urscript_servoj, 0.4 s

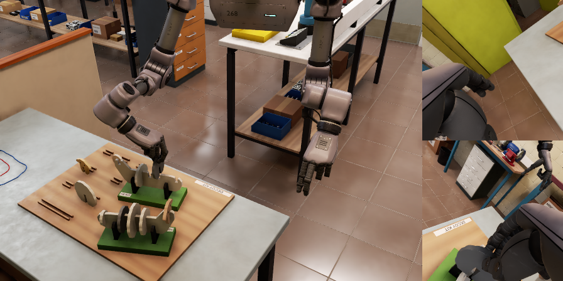R joints 5 20 103 67 -102 -77, 394 -247 185, -2 12 -99, -7 99 12, 2, tips 15 39 123, 21 58 125, 5 56 125, -12 43 56, -28 40 51. L joints -4 0 122 10 -79 -14, 445 240 231, 5 -1 -100, -96 26 -5, 96, tips 15 12 123, 26 -105 124, 5 -106 125, -11 -40 66, -27 -38 60. Torso joints 637. Base. Camera 1378 227 983, -79 -23 -56, -26 96 -3
servoj([0.0915, 0.3577, 1.8032, 1.1617, -1.7863, -1.3376]) # right
rq_move(248) # right
set_thumb([0.015, 0.039, 0.123]) # right
set_index([0.021, 0.058, 0.125]) # right
set_middle([0.005, 0.056, 0.125]) # right
set_ring([-0.012, 0.043, 0.056]) # right
set_little([-0.028, 0.040, 0.051]) # right
servoj([-0.0709, -0.0027, 2.1220, 0.1671, -1.3760, -0.2379]) # left
rq_move(0) # left
set_thumb([0.015, 0.012, 0.123]) # left
set_index([0.026, -0.105, 0.124]) # left
set_middle([0.005, -0.106, 0.125]) # left
set_ring([-0.011, -0.040, 0.066]) # left
set_little([-0.027, -0.038, 0.060]) # left
set_torso([0.637])
set_base([0.000, 0.000, 0.0000])

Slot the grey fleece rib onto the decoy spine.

servoj([0.0881, 0.3311, 1.7397, 1.1214, -1.7624, -1.4009]) # right
rq_move(255) # right
set_thumb([0.021, 0.072, 0.105]) # right
set_index([0.019, 0.038, 0.116]) # right
set_middle([0.005, 0.039, 0.115]) # right
set_little([-0.027, 0.039, 0.051]) # right
servoj([-0.0716, -0.0019, 2.1231, 0.1678, -1.3766, -0.2373]) # left
set_ring([-0.011, -0.039, 0.067]) # left
set_base([0.000, 0.000, -0.0003])
